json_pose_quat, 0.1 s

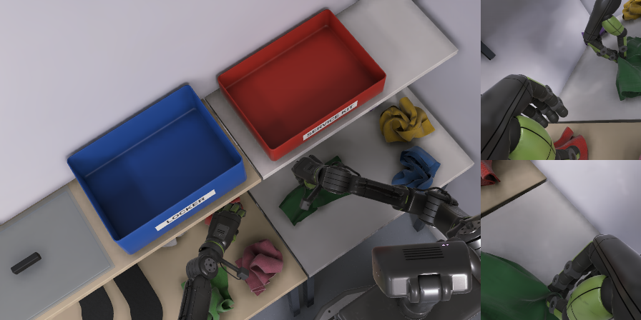R 503 -57 46, 1 0 -100, 98 18 1, 0, tips 16 34 123, 21 46 124, 7 45 125, -12 53 120, -27 85 110. L 494 176 106, 24 -35 -91, -52 74 -42, 38, tips 15 -20 124, 20 -73 126, 4 -73 125, -12 -73 122, -27 -76 109. Base. Camera -57 321 1932, 36 -13 -92, -55 -83 -10
{"right": {"position": [0.503, -0.057, 0.046], "rotation": [0.003, 0.640, 0.768, 0.003], "gripper": 0.000, "thumb": [0.016, 0.034, 0.123], "index": [0.021, 0.046, 0.124], "middle": [0.007, 0.045, 0.125], "ring": [-0.012, 0.053, 0.120], "little": [-0.027, 0.085, 0.110]}, "left": {"position": [0.494, 0.176, 0.106], "rotation": [0.065, -0.292, 0.932, -0.206], "gripper": 0.038, "thumb": [0.015, -0.020, 0.124], "index": [0.020, -0.073, 0.126], "middle": [0.004, -0.073, 0.125], "ring": [-0.012, -0.073, 0.122], "little": [-0.027, -0.076, 0.109]}, "base": [0.000, 0.000, 0.000]}

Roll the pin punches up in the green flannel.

{"right": {"position": [0.503, -0.057, 0.047], "thumb": [0.019, 0.060, 0.111], "index": [0.019, 0.029, 0.115], "middle": [0.005, 0.038, 0.120], "ring": [-0.012, 0.052, 0.120], "little": [-0.028, 0.089, 0.109]}, "left": {"thumb": [0.015, -0.019, 0.124], "index": [0.021, -0.073, 0.125]}}
